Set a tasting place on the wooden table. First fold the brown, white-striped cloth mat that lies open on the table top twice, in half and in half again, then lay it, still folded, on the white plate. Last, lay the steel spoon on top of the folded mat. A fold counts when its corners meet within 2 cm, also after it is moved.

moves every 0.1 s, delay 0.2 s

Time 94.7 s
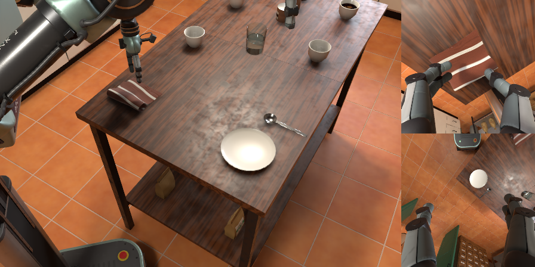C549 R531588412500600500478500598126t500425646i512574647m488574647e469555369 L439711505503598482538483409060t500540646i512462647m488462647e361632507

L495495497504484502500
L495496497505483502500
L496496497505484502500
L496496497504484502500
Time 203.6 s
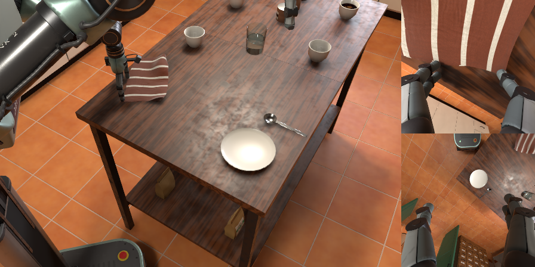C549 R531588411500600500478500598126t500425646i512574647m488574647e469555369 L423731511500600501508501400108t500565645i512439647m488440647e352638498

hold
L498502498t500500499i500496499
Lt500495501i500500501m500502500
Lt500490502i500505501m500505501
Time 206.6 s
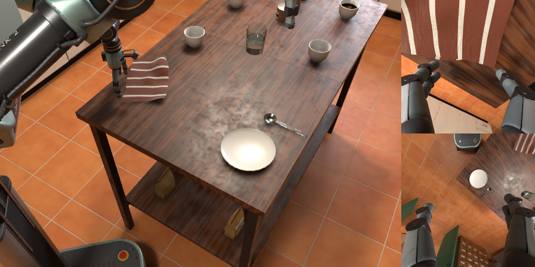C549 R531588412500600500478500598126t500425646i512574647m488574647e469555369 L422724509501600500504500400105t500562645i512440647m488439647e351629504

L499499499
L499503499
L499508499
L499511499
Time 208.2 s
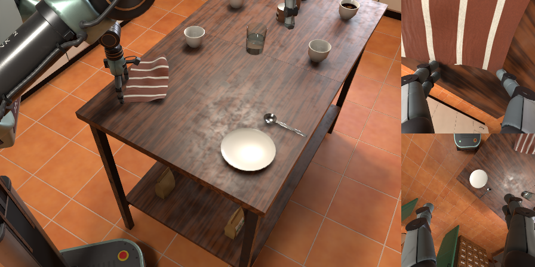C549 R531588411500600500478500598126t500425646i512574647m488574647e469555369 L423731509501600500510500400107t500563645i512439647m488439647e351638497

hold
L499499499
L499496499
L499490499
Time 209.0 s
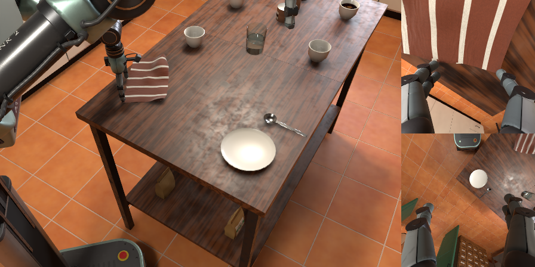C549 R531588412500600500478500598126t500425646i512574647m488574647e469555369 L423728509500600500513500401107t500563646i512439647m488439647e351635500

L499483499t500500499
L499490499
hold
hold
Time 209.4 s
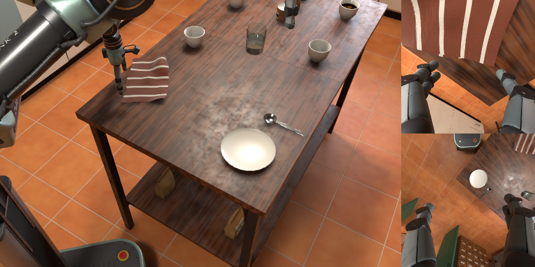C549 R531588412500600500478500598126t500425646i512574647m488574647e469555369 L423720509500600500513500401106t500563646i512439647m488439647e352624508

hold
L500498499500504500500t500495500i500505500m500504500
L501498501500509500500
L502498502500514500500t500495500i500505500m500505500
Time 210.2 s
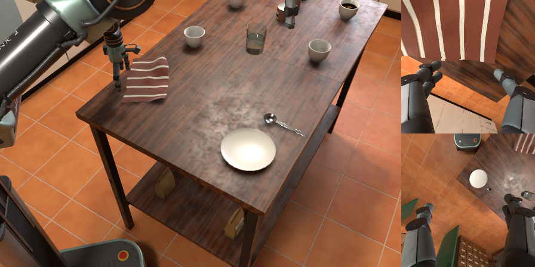C549 R531588412500600500478500598126t500425646i512574647m488574647e469555369 L424719510500600500495500400097t500558645i512443647m488443647e353624509

L503497503500520500500t500501499i500499499m500499499
L503497503500519500500
L502498503500519500500i500497500
L502497504501519500500m500499500
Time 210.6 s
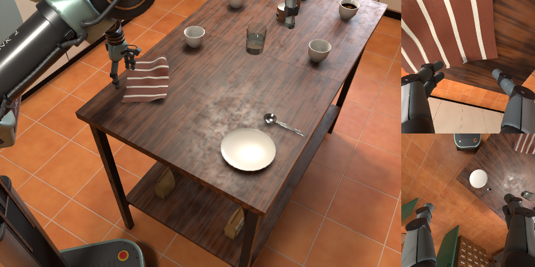C549 R531588412500600500478500598126t500425646i512574647m488574647e469555369 L426718512500600500464500407091t500555646i512447647m488446647e354624509

L503497503501520500500
L503497503500520500500
L502498503500519500500
L502498503500519500500
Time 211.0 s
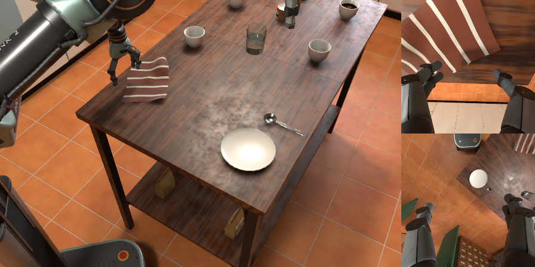C549 R531588412500600500478500598126t500425646i512574647m488574647e469555369 L427718514500600500442500418095t500556646i512444647m488445646e355625509

L503498503500519500500
L503497503500519500500
L503497503500520500500
L503497503500520500500
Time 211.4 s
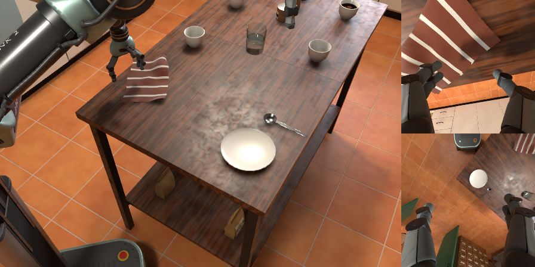C549 R531588412500600500478500598126t500425646i512574647m488574647e469555369 L428717516500600500422500438095t500556646i512444647m488445646e356626509

L502498503500519499500
L502498503500519499500
L502497503501519500500
L503497503501519500500
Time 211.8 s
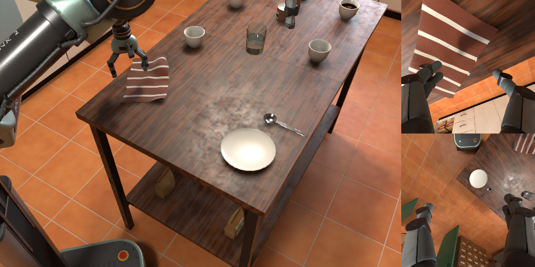C549 R531588412500600500478500598126t500425646i512574647m488574647e469555369 L430717518500600500406500465095t500556646i512444647m488445646e357627509

L503497503500520500500
L502498503500519500500
L502499503500519500500
L502500503500518500500
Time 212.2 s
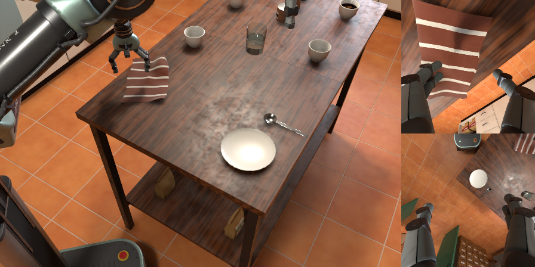C549 R531588412500600500478500598126t500425646i512574647m488574647e469555369 L432716519500600500400500493095t500556646i512444647m488445646e358628508

L503500503500518500500
L502501503500518500500
L503501503500518500500
L503501503500517500500
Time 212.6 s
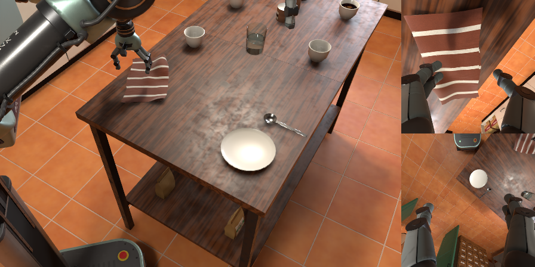C549 R531588412500600500478500598126t500425646i512574647m488574647e469555369 L433717521500600500401500516095t500556646i512444647m488445646e359630508

L502501503501518500500
L502500503501518500500
L502501503500518500500
L503501503500518500500
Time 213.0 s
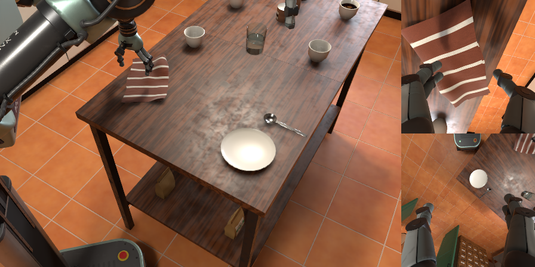C549 R531588412500600500478500598126t500425646i512574647m488574647e469555369 L434718523500600500409500541095t500556646i512444647m488445646e361633506

L503501503500518499500
L503500503500518499500
L502501503500517500500
L502501503501517500500
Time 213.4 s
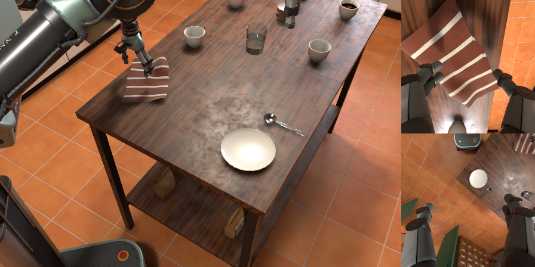C549 R531588412500600500478500598126t500425646i512574647m488574647e469555369 L436719525500600499424501565095t500556646i512444647m488445646e363635505

L502501503501518500500
L503500503500518500500
L503501503500518500500
L503501503500518500500
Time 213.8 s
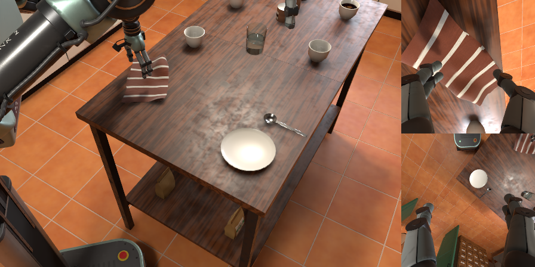C549 R531588412500600500478500598126t500425646i512574647m488574647e469555369 L437720526500600500441500580095t500556646i512444647m488445646e364637504

L502501503500518500500
L502500503500518500500
L502501503501517500500
L503501503501518500500
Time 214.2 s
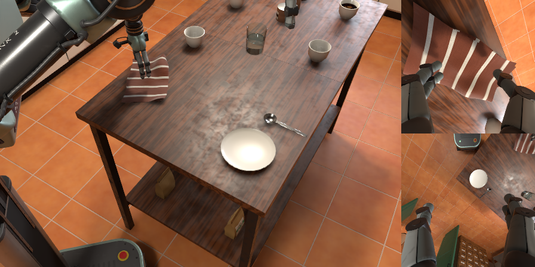C549 R531588412500600500478500598126t500425646i512574647m488574647e469555369 L439720528500600499464501593095t500556646i512444647m488445646e366639503

L503501503500518500500
L502504503500517500500
L502507502500515499500
L501514501500510500500
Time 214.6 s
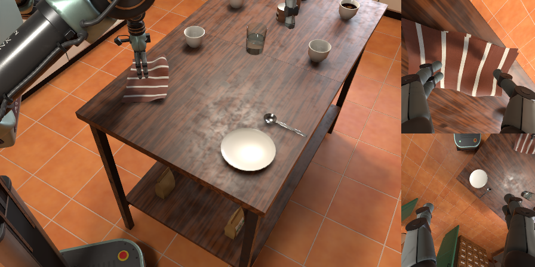C549 R531588412500600500478500598126t500425646i512574647m488574647e469555369 L440721530499600500488500599095t500556646i512444647m488445646e369641502

L501518500500505500500
L500519499500502500500
L499516499
L499509499
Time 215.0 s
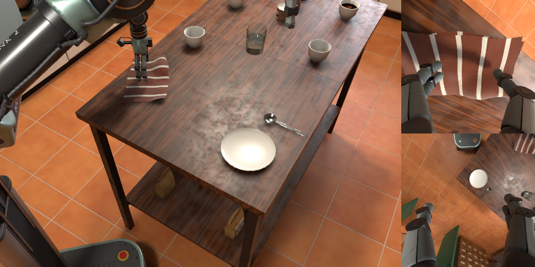C549 R531588412500600500478500598126t500425646i512574647m488574647e469555369 L441727531500600499504501600095t500556645i512444647m488445646e372645499

L499503498
L499502497501497500500
L499502497500494500500
L500502496500492500500
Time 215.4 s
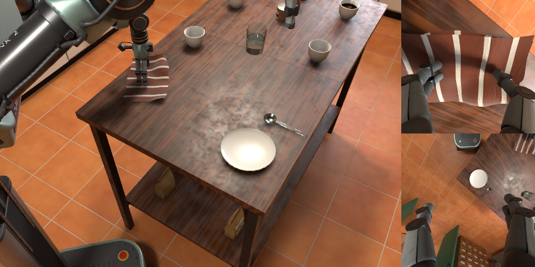C549 R531587411500600500478500598126t500425646i512574647m488574647e469555369 L441731531500600500505501600095t500556645i512444646m488445646e374647497

L500502495500490500500
L500501494500489500500
L499501494501489500500
L499502494501490500500m500499500
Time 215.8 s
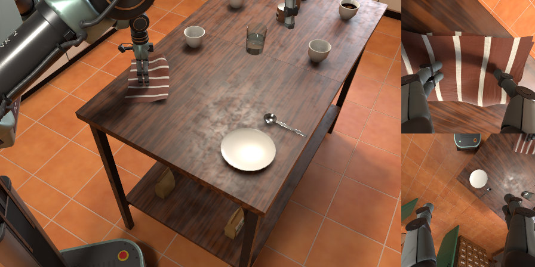C549 R531588412500600500478500598126t500425646i512574647m488574647e469555369 L441731530500600499495501600096t500557645i512445646m488445646e374647497

L499502495500490499500
L499502495500490499500
L499501495501490500500
L499501495500490500500m500500501
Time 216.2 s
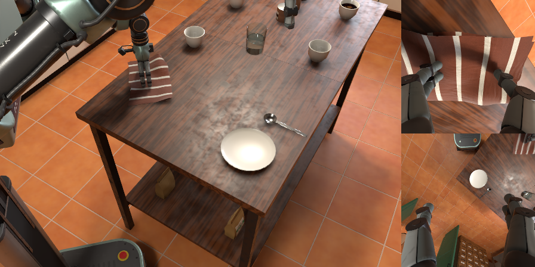C549 R531588411500600500478500598126t500425646i512574647m488574647e469555369 L442731528500600499482501598096t500557645i512445646m488444646e373648496

L499502495500489500500t500498501
L498502495500489500500i500499501
L497502495500490500500
L497502496500490500500
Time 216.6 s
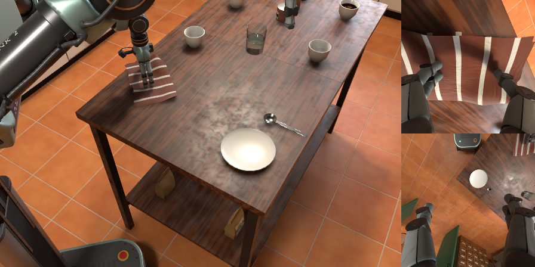C549 R531588412500600500478500598126t500425646i512574647m488574647e469555369 L442731527500600499469501595096t500557645i512445646m488444647e373648496

L497502496500489501500i500499500
L497502497501489501500m500499500
L496502497501490500500t500495500i500502500m500502500
L495502497500490500500t500494500i500504500m500504500
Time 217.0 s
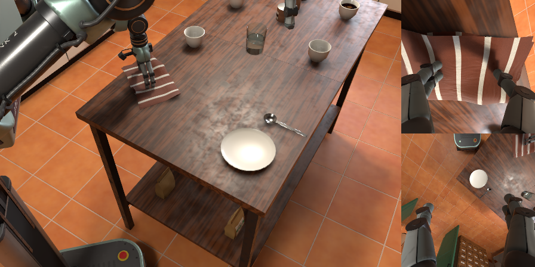C549 R531588411500600500478500598126t500425646i512574647m488574647e469555369 L441731526500600499456501590095t500557646i512445647m488444647e372648496

L495502497500489500500
L495502498500489500500
L494502499500490500500t500498500
L493502499500490501500t500499500i500501500m500502500
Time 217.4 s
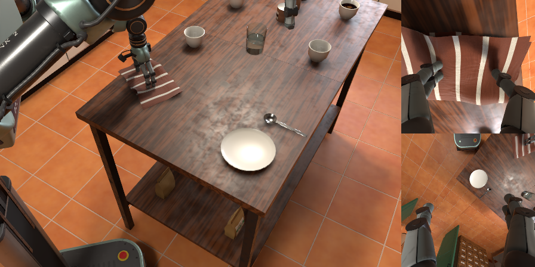C549 R531588411500600500478500598126t500425646i512574647m488574647e469555369 L440731525500600499445501583090t500553646i512446647m488445647e370647496

L493502498500490501500t500501500m500501500
L494502499
L496502499501497500500
hold
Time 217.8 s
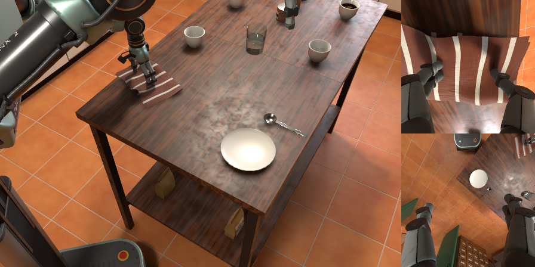C549 R531588411500600500478500598126t500425646i512574647m488574647e469555369 L439731525500600499434501575088t500551645i512446646m488445647e369647496

R498500498
Lt500501500
hold
L497502500500499501500
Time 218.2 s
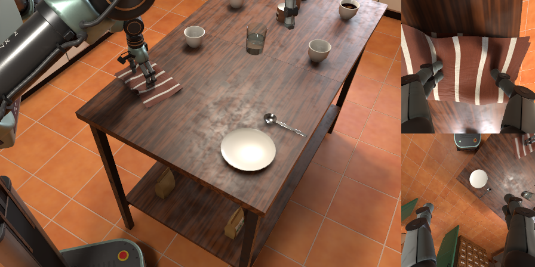C549 R531588411500600500478500598126t500425646i512574647m488574647e469555369 L439731525501600500433501574089t500551645i512446646m488445647e368646496

L495502500500495501500
L493502499500492501500
L492502499500490500500
L491501500500490500500t500501500
L491501500500490501500
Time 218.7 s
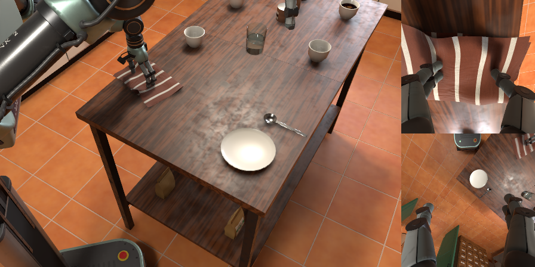C549 R531588411500600500478500598126t500425646i512574647m488574647e468555369 L438731525500600500429501570090t500552645i512446646m488445647e368646497

L492502499500490501500
L493502499500490500500
L493501499500492500500
L494501499500495501500
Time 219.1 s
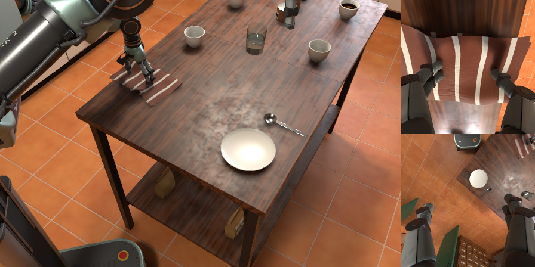C549 R531588411500600500478500598126t500425646i512574647m488574647e468554369 L435731525501600500419501559090t500552645i512446646m488444646e365644498

hold
hold
hold
L496501500501501500500
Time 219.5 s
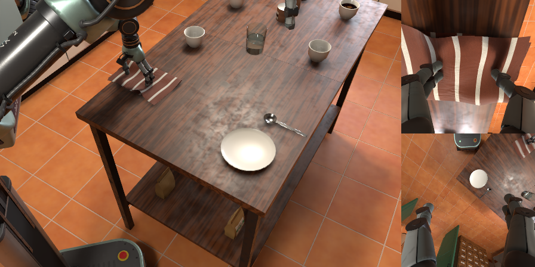C549 R531588411500600500478500598126t500425646i512574647m488574647e468554369 L434731525500600499416501555090t500552645i512446646m488445647e365644498

L495502501501502500500
L494502501500503501500
L494501501500504501500
hold
hold
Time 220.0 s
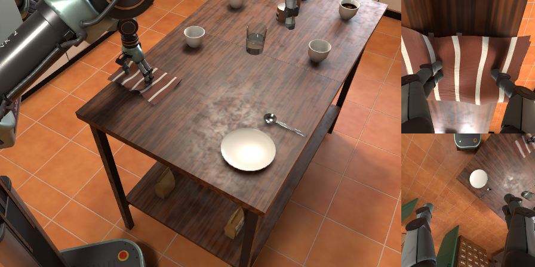C549 R531588411500600500478500598126t500425646i512574647m488574647e468554369 L434731525501600500418501557090t500552645i512445646m488445647e364643498

hold
L497497500t500500501m500503500
L495493500t500496501i500506501m500505501
L489492505501499502500t500492501i500508501m500508501
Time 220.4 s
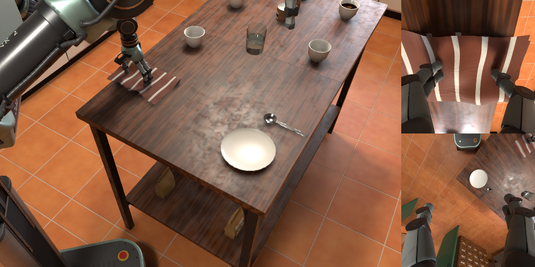C549 R531588411500600500478500598126t500425646i512574647m488574647e468554369 L433731526501600500419501559090t500552645i512445646m488445647e364643499

L481493510502499503500t500491500i500508501m500507501
L471496515502498503500t500505500i500499500m500499500
L468498516t500507499m500497499
L475502513498499496500i500495499
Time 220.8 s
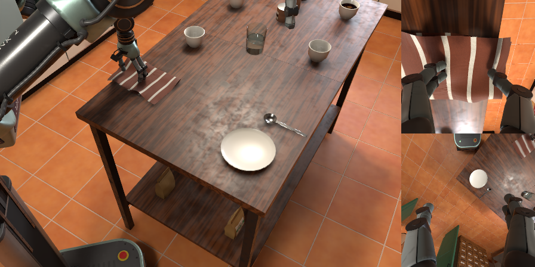C549 R531588412500600500478500598126t500425646i512574647m488574647e468554369 L428729529497600501419497558075t500545646i512453647m488452648e361639501

L486505507493500490500
L491506504491500488500
L493505504491499487500
L495503502495499491500
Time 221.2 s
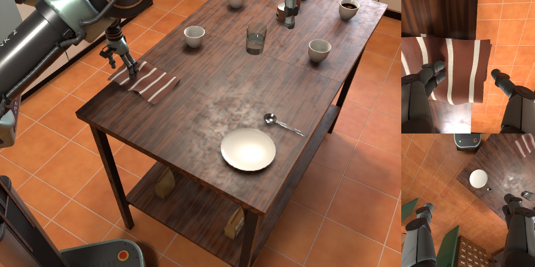C549 R531588412500600500478500598126t500425646i512574647m488574647e468554369 L419731534505600496418507557087t500553645i512449647m488449647e356629507

L497500500498500496500
hold
hold
L499499499500500499500
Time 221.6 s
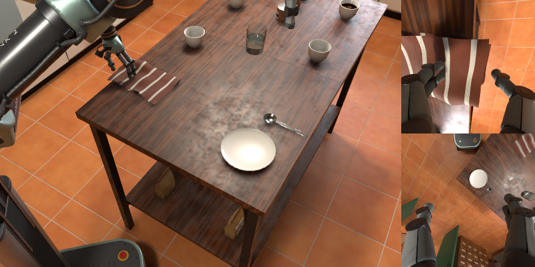C549 R531588412500600500478500598126t500425646i512574647m488574647e469554369 L418732535516598489419519556087t500553645i512448646m488448647e354626508

L498501499498500497500
L496503500495500494500
L495504501493500490500
L494505502492500487500
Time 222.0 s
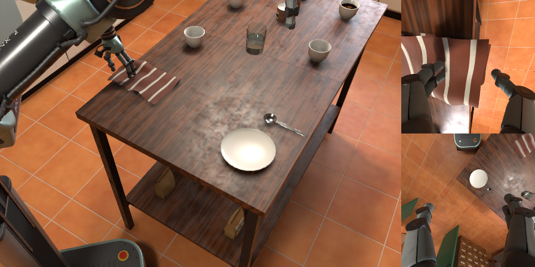C549 R531588411500600500478500598126t500425646i512574647m488574647e469554369 L418733535518597487420522555087t500553645i512448646m488448647e354626508

L493506502492500487500
L494506502492499488500
L496505501493500490500
L497503500495500491500
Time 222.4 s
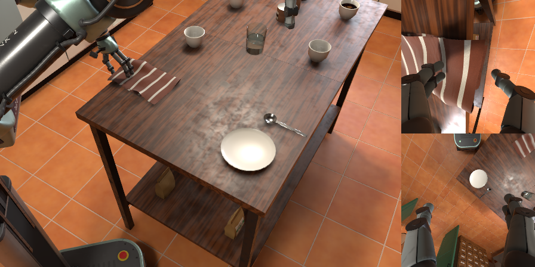C549 R531588412500600500478500598126t500425646i512574647m488574647e468554369 L416735536534591476425542551087t500553645i512448646m488448646e354629506

hold
hold
L499499498500500500500
hold
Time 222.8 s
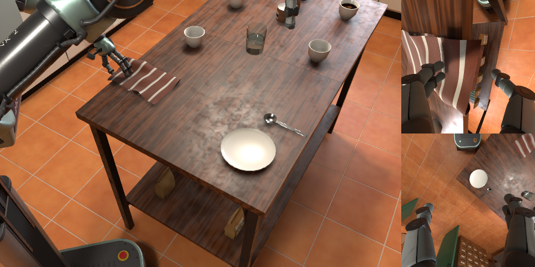C549 R531588412500600500478500598126t500425646i512574647m488574647e468554369 L416737536543585471430552548087t500553645i512448646m488448646e356634503

hold
L507498494
L515498488
L519498485
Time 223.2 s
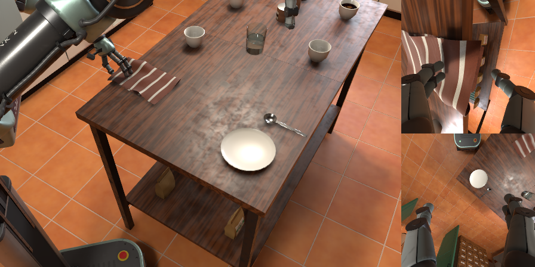C549 R531588412500600500478500598126t500425646i512574647m488574647e468554369 L416737536543585471430552548087t500553645i512448646m488448646e356634503

L517499487
L510498492
L503498496
hold
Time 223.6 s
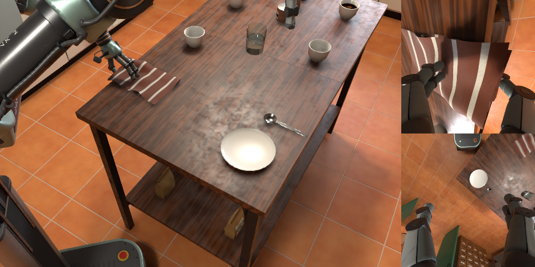C549 R531588411500600500478500598126t500425646i512574647m488574647e469554369 L423737531543585471429552548087t500553645i512448646m488448646e356635503

L499499499
hold
hold
L498497499t500493500i500504500m500504500
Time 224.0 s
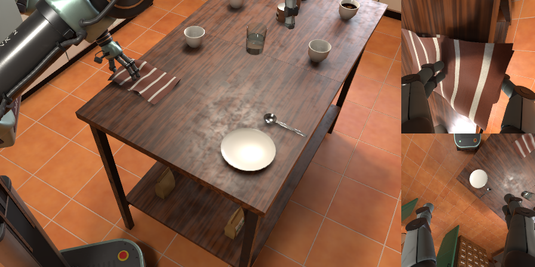C549 R531588412500600500478500598126t500425646i512574647m488574647e469554369 L423737531543585471429552548087t500553645i512448646m488448646e357635502

L497495500t500492500i500505500m500505500
L497492501i500506500m500505500
L497489501t500498500i500506500m500505500
L496486500i500505500m500505500
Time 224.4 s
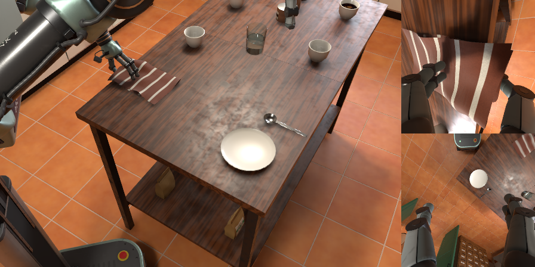C549 R531588412500600500478500598126t500425646i512574647m488574647e468554369 L423736531543585471430552548078t500547645i512452646m488452646e356635503

L497485499i500505500m500505500
L497486499t500499500i500505500m500505500
L497487500t500497500i500505500m500505500
L497490499t500495500i500505500m500505500
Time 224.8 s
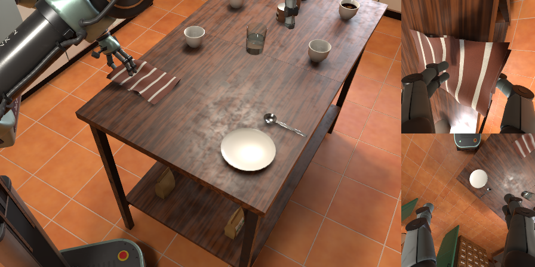C549 R531588412500600500478500598126t500425646i512574647m488574647e468554369 L422731532543585471429552548072t500546645i512457646m488457646e354629506

L497494499t500495500i500505500m500505500
L497497500t500495500i500505500m500505500
L496499500t500495500i500505500m500505500
L496500500t500495500i500505500m500505500
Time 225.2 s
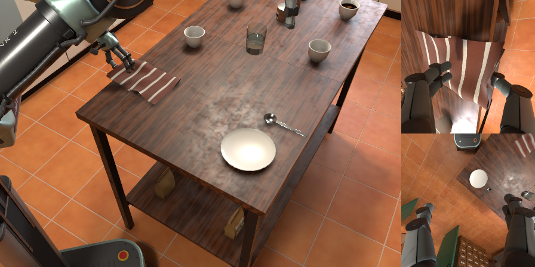C549 R531588412500600500478500598126t500425646i512574647m488574647e469554369 L421728532543585471430552548060t500541645i512463646m488463646e353624508

L496501500t500495500i500505500m500505500
L497500500t500495500i500505500m500505500
L497500500t500495500i500505500m500505500
L497500501t500495500i500505500m500505500
